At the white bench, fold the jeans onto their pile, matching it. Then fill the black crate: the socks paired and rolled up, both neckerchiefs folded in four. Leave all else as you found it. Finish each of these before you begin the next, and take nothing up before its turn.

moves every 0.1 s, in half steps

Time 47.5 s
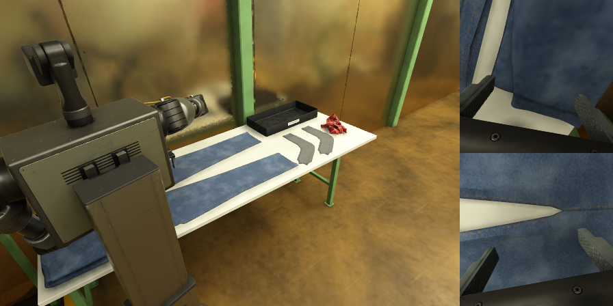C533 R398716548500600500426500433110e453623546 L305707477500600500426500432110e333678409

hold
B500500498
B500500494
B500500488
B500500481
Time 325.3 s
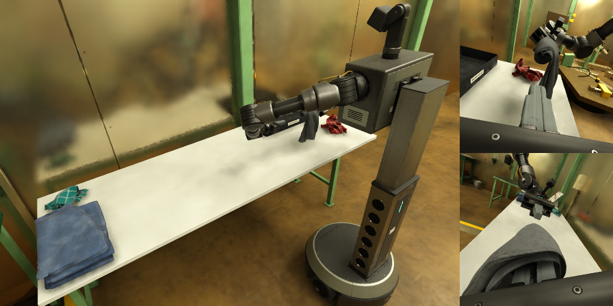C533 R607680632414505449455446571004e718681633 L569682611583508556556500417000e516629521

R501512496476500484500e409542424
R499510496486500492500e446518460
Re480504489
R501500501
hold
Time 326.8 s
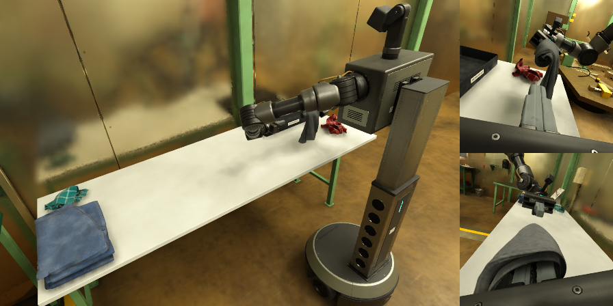C533 R607681631414505449452454575004e706687623 L569682611583508556556500417000e516630521

hold
hold
hold
hold
hold
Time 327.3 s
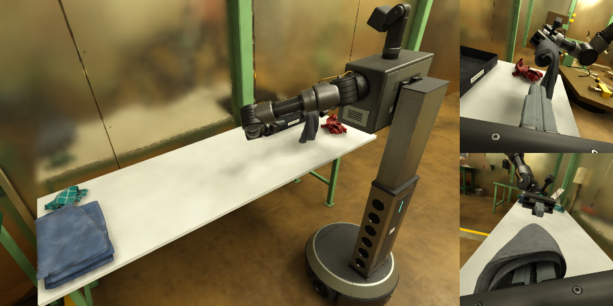C533 R607681631414505449452454575004e706687623 L569682611583508556556500417000e516630521

L534494486500502500500
L569490473
L589490470501502499500
L590490477501502499500
L585494489500504497500
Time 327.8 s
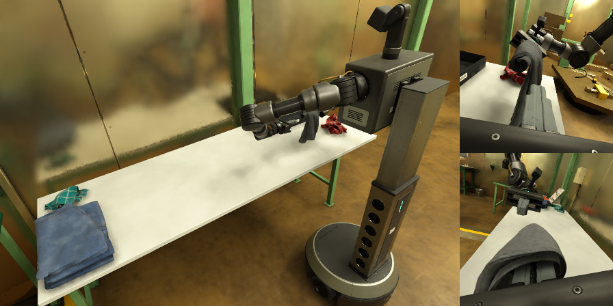C533 R607681631414505449452454575004e706687623 L587680606583507555555500416000e516629520

L578496498500504497500
L574496508503504497500
L569496518e514518542
L571500528e518520555
L571502537
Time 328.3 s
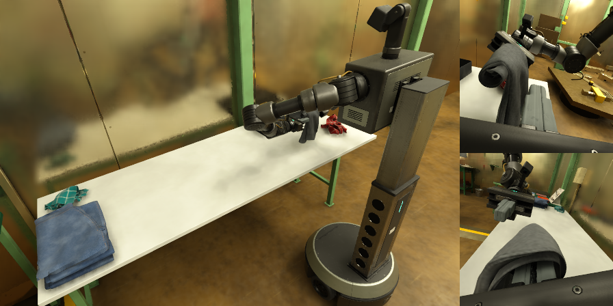C533 R607681631414505449452454575004e706686623 L606680610585505553553500415000e519634529

L569504544
L567506549
L561516552
L552522549
L528530540
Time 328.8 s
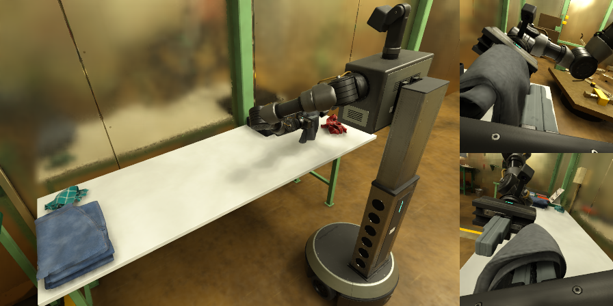C533 R607681631414505449452454575004e706687623 L621683623585505553553500415000e527642544

L503532528
L486530523
L482528524
L482524527
L483522528
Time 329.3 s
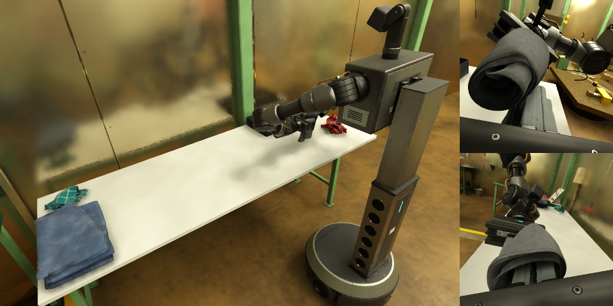C533 R607681631414505449452454575004e706687623 L618691629585505553553500415000e532646548

L482516530
L482512530
L482506530
L482502530
L482496530
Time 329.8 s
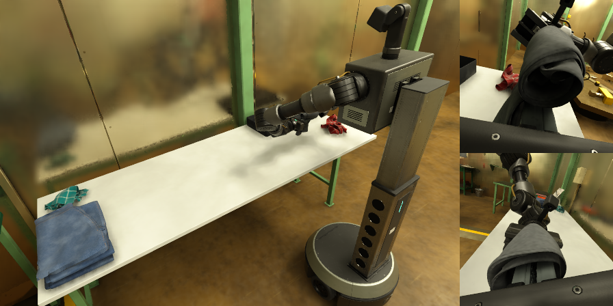C533 R607681631414505449452454575004e706687623 L613693637585505553553500415000e535648551

L482492530
L480488528
L482484527
L484478524
L487476521
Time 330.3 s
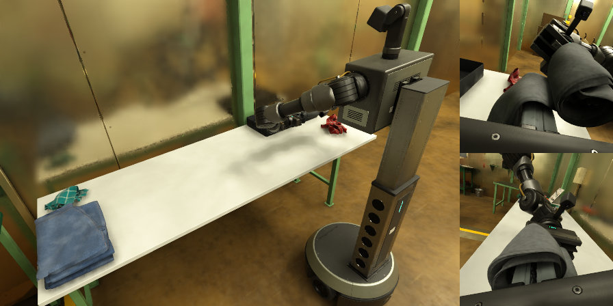C533 R607681631414505449452454575004e706687623 L609689644585505553553500415000e535646555

L490472518
L492470514
L493470510e492476508
L496470504
L499468501
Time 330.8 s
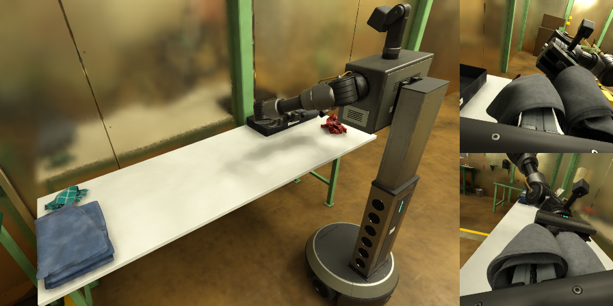C533 R607681631414505449452454575004e706687623 L607682646585505553553500415000e533641556

L503468497
L506468492
L506472489
L506482492
hold
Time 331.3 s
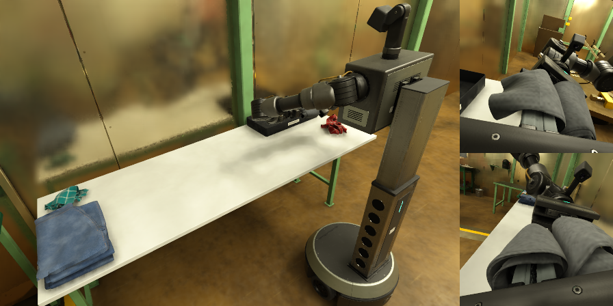C533 R607681631414505449452454575004e706687623 L608675645585505553553500415000e530636555

hold
hold
hold
hold
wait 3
L500496500489500492510
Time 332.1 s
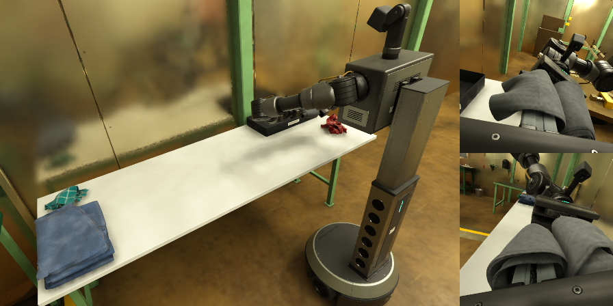C533 R607681631414505449452454575004e706687623 L608675645585505553553500415000e530636555

L499494501477498486520
L497494503473498484500
L497496503473498484530
L497498500475498483500
L497500500473498482514
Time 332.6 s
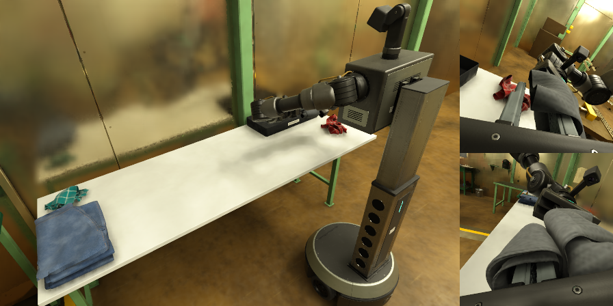C533 R607681631414505449452454575004e706687623 L608674645585505553553475419030e530637554

L499502499473498482500
L500504497472498483510
L500506494473500484500
L501506493475500483510
L500510492475498483500
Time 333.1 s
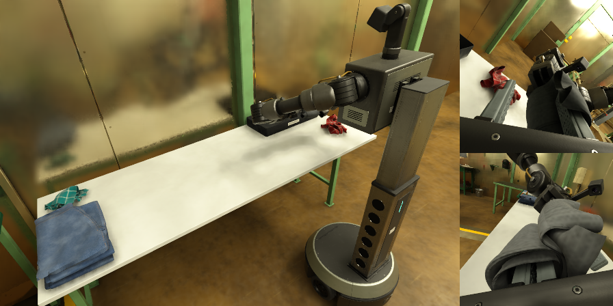C533 R607681631414505449452454575004e706687623 L607675644585505553548449428060e530640552

L500512492472498483510
L501512490472498483500
L503514489475498483510
L504516487475498483500
L504516487473498484500
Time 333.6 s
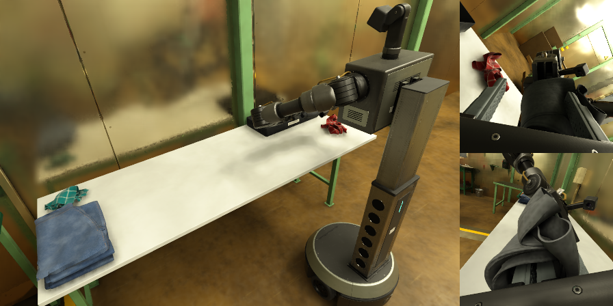C533 R607681631414505449452454575004e706687623 L608679642585505553539427444080e531644549

L504514484473498484500
L507512479473498482500
L508510477473500482500e499508487
L508510480476500484500
L504506487484500490500
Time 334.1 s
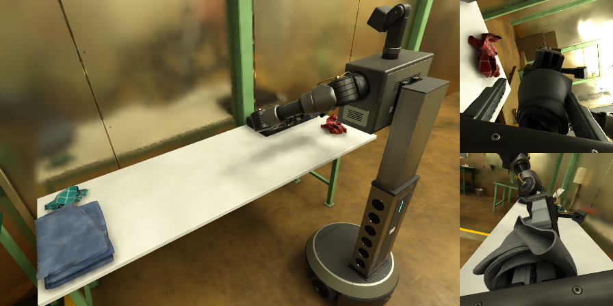C533 R607681631414505449452454575004e706687623 L609682637585505553527411464080e531646546

hold
hold
hold
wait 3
L501500496494498497497
L500498492487498493500
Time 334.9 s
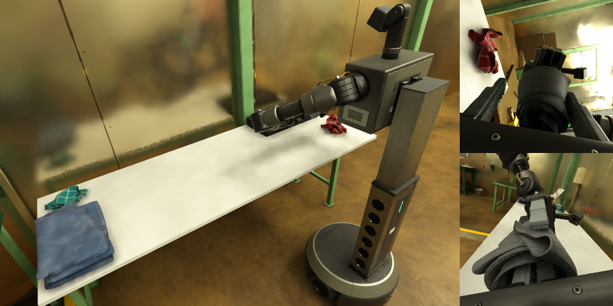C533 R607681631414505449452454575004e706687623 L610682636585505553525408469077e530647545

L500496489482500490496
L500496489484500490497
L499498490489500492500
L499500493493500496497
L497500494
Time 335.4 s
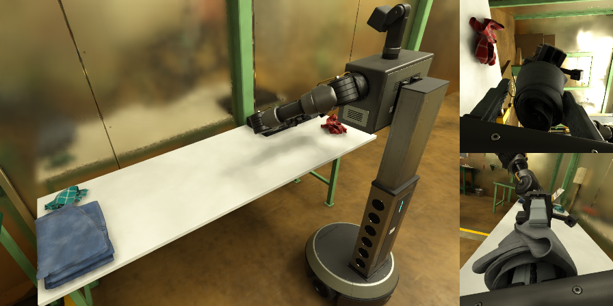C533 R607681631414505449452454575004e706687623 L609682634585505553519404479071e529647542

L496500496500500500497
hold
L499500499500500500497
hold
L500500500500500500497
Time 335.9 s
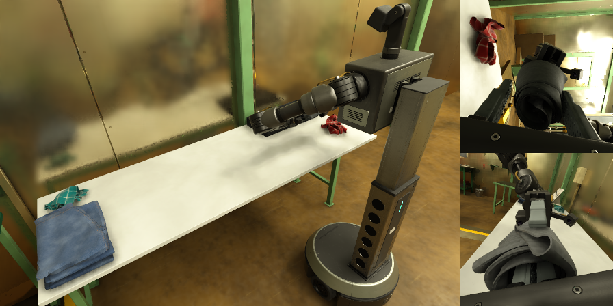C533 R607681631414505449452454575004e706687623 L609682633585505553519404479063e529647542

hold
L499500499500500500497
hold
L500502500500500500497
L500502500
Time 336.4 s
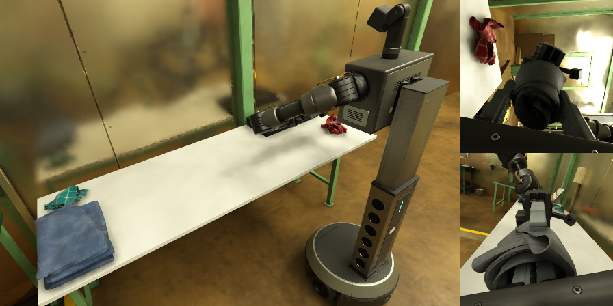C533 R607681631414505449452454575004e706687623 L609682633585505552518404479057e529647542

L500502500499500501497
hold
L499502499499498501497
hold
L500504500500500500497
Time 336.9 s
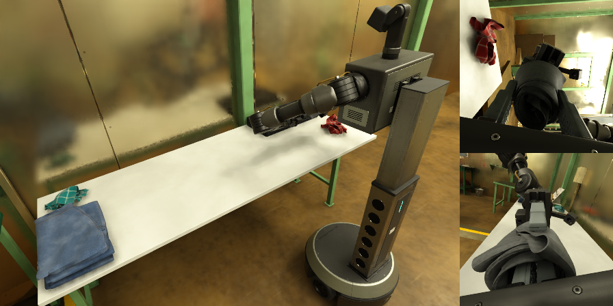C533 R607681631414505449452454575004e706687623 L609681633585505553519404479051e529647541

L499504501
L499504501499500501497
hold
hold
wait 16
R501496499499498501510
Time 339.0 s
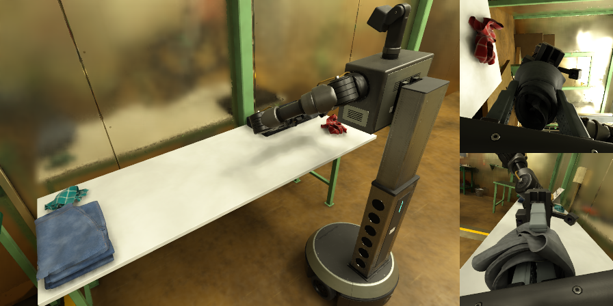C533 R607681631414505449452454575004e706687623 L609681633585505552518404479049e529647542

R501496499499498501506
R500498500
R500498500500500500500 L499504499500500500497
R500498500500500500497 L500504497500500500496
R500498500500500500495 L501504499499500501508
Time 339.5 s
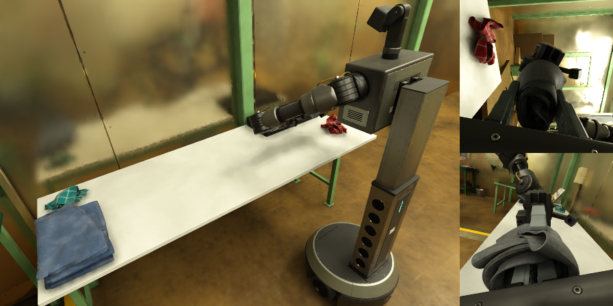C533 R607681631415505448452455575004e706686623 L609681633585504553518404479045e529647542

R500498500500500500505 L500504500500500503497
L500504500
R503498500
R506498503 L500504500499498501497
R508498506
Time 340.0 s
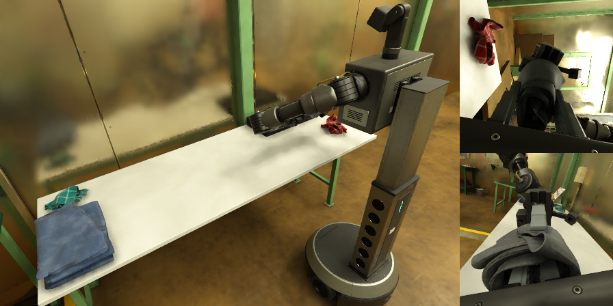C533 R608681632415506448452455575009e706686623 L609681633585504553518404478042e529647542

R511496506 L499506499
R513496507500500503500
R514498508
R514498508
R511498508 L497504497499500501497
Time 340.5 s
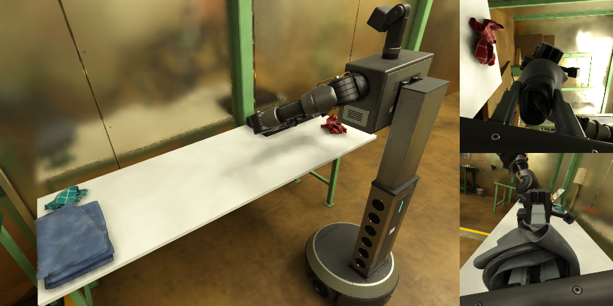C533 R610681633415505448452454575009e708686624 L609681633585505553519404479042e529647542

R508498506 L499504499499500501496
R506498503 L499502499499500501508
R503498500500500500497
L500502500500500500497
hold
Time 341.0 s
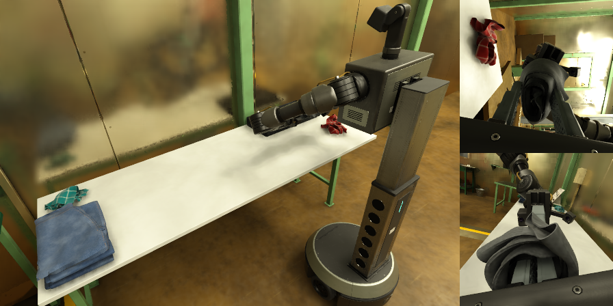C533 R611681634415505448452454575005e709686624 L609682633585505553519404479039e529647541

R500500500499500501505
L500502500500500500497
hold
R500498500500500500500 L501502499499500501497
hold
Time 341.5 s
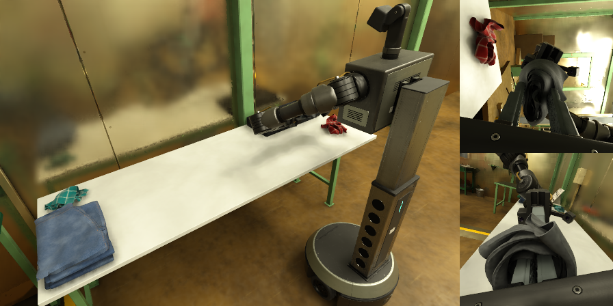C533 R611681634415505448452454575005e709686624 L609682633585505553518404479031e529647541

L500502500499500501497
hold
L500502500500500500497
hold
hold
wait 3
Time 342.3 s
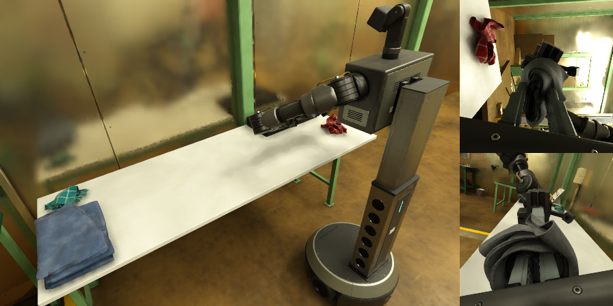C533 R611681634414505448452454575009e709686625 L609682633585504553518404479028e529647541

R506496503503500503500e514496508
R513494507507500504500e525494514
R520496511508500506500e530492516 L501502501500500503497
R523498511510500507500e530492516
R524498513513498510500e530492516 L501498501500500500497
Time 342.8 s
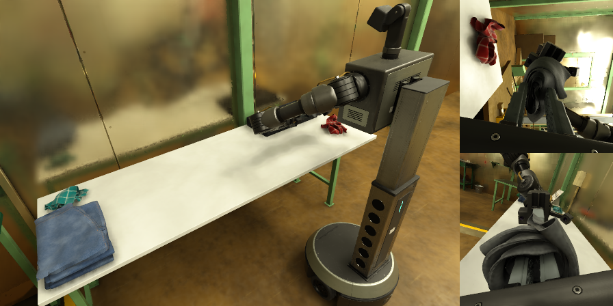C533 R615681636414505449454448572009e714684627 L609682633585505553519404479024e529647542

R525498514516498510500e533490518
R524500516517500511500e537488520 L501498499500500500497
R516500510
L500500500500500500497
hold
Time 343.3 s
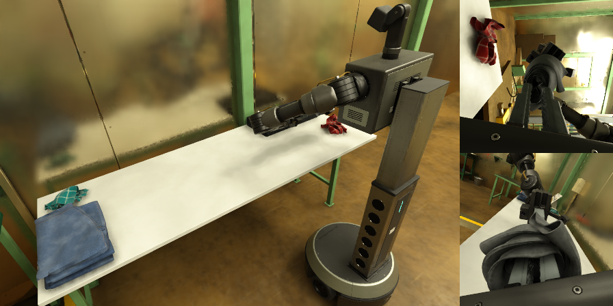C533 R619680638414504449457438566009e721682631 L609682633585505553519404479016e529647542

L499500499500500500497
hold
L500500500500500500497
hold
L500500500500500500497
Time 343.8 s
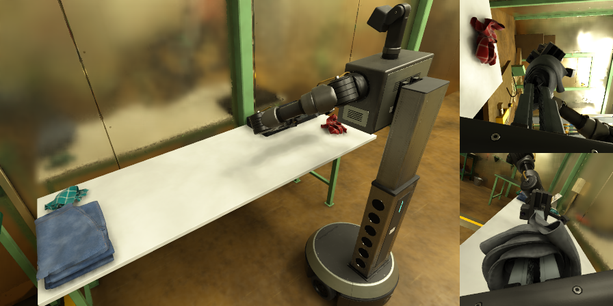C533 R619680638414504449457438566009e721683631 L609682633585505553519404479010e529647542

hold
L500500500500500500497
L500500500500500500540
L500500500500500500540
L500500500500500500540
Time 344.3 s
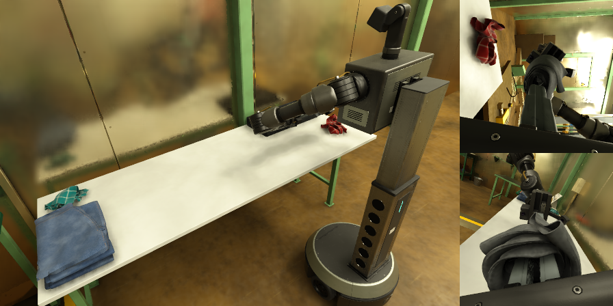C533 R619680638414504449457438566009e721683631 L609682633585505553519404479003e529647542

L500500500500500500540
L501500499500500500540
L501498499500500500540
L500498500500500500530
L500500500
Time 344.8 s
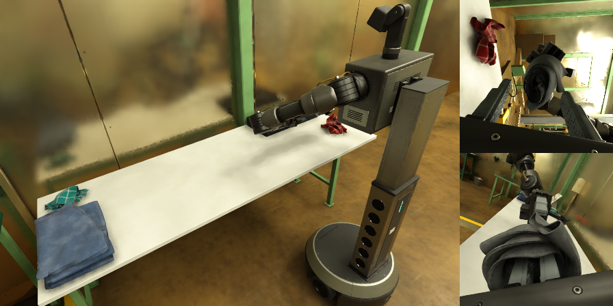C533 R619680638414504449457438566009e721683631 L609682633585505553519404479075e529647541

hold
hold
L504498501
L514498508
L524496513
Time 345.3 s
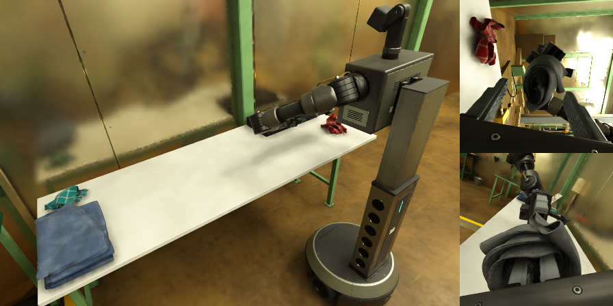C533 R619680638414504449457438566009e721683631 L610682634585505553519404479076e530647542

L528498517
L528496517
L530496516
L524496513
L516498507
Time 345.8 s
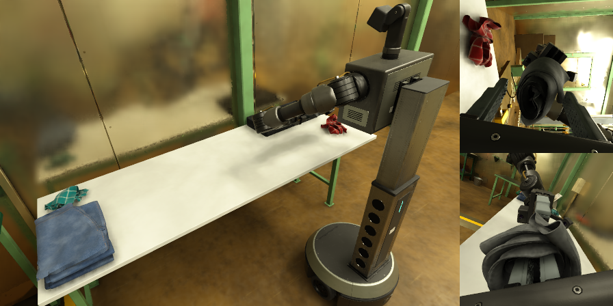C533 R619680638414504449457438566009e721683631 L617681638585505553519404479076e533649547

hold
hold
L499500499500500500495
hold
L500500500500500500495
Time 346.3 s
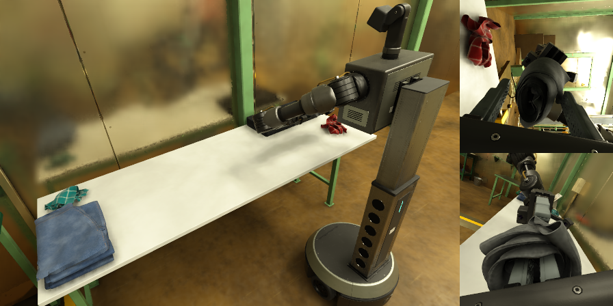C533 R619680638414504449457438566009e721683631 L617681638585505553519404479072e533649547

L500500500500500500495
hold
L500500500500500500495
hold
L500500500500500500495
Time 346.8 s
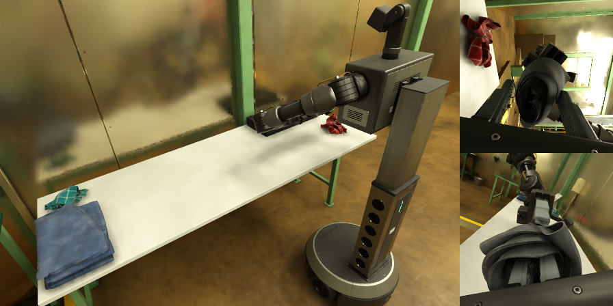C533 R619680638414504449457438566009e721683631 L617681638585505553519404480056e533649548

hold
hold
L500498500500500500495
hold
L500500500500500500495
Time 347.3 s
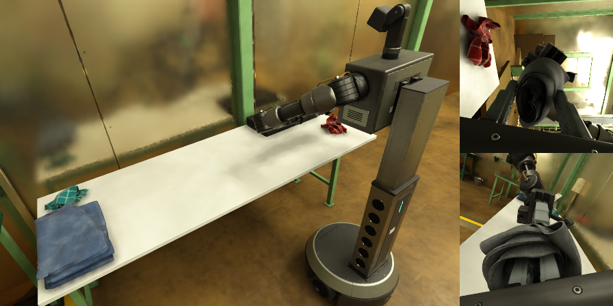C533 R619680638414504449457438566009e721683631 L617681638585505553518404479047e533649548

hold
L500502500500500500495
L500500500
L500502500499500501495
hold
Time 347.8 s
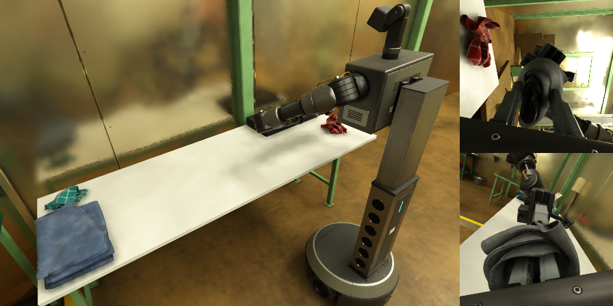C533 R619681639414505449457438566009e721683631 L617680638585505553518404479038e533649548

hold
L500502500500498500495
hold
L500504500499500501495
L500504500499500501500
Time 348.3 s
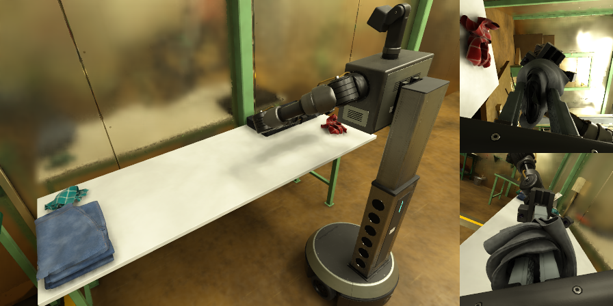C533 R619681639414505449457438566009e721682631 L617680638585505553518404479032e533649547

L501504501499500501495
hold
L503502500499500501495
hold
L504504501499500501495
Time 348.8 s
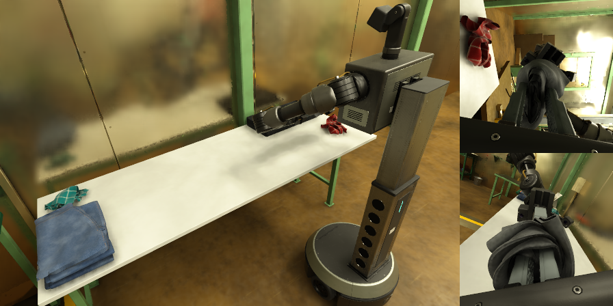C533 R619681639414505449457438566009e721682631 L617680638585505553519404479025e533649547

hold
hold
L504502501499500501495
L504502501499500501495
L504502501500500500495
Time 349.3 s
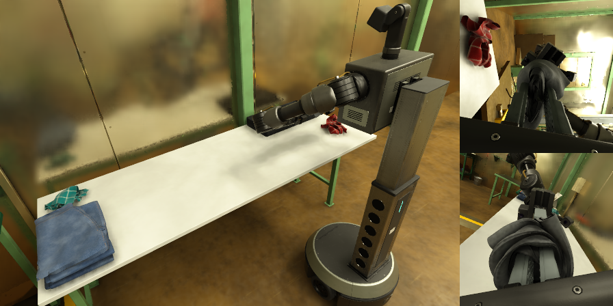C533 R620681639414505449457438566009e721682631 L617680638585505553519404479023e533649547

hold
L504502501499500501495
hold
hold
hold
L504502501500500500495
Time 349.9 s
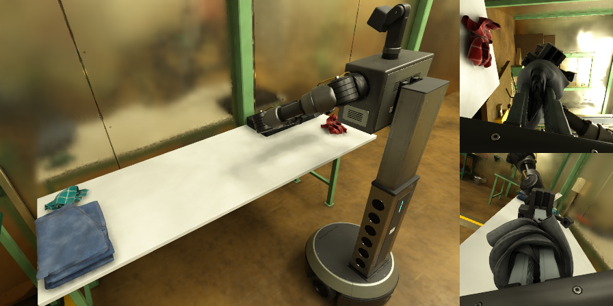C533 R620681639414505449457438566009e721682631 L617681638585505553519404479019e533649547

hold
L504502501500500500504
hold
L504502501499500501504
hold
hold
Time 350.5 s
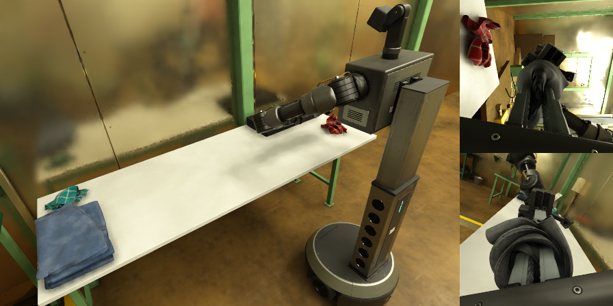C533 R620681639414505449457438566009e721682631 L617681638585505553518404479017e533649547

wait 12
R500498500
R504498501e513494507
R508498503501500501500e520492511
R511498506503500503500e521490513
R514496508503500503500e520490511 L503502500500500500504
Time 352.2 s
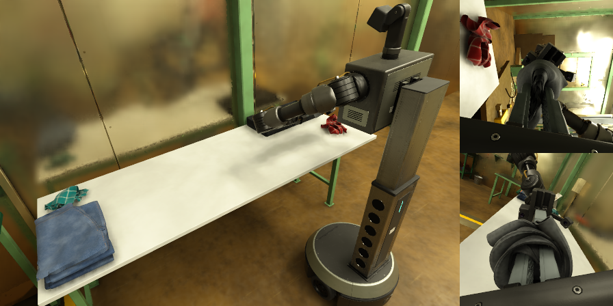C533 R621681640414505449458437565009e724681633 L618680638585505553518404479016e533649548

R516496510503500503500e521488513
R517498511504500504500e524488513 L499502499
R516498510503500503497e523488511 L499500499499500501504
R513498507501500501500
L500498500501500501504
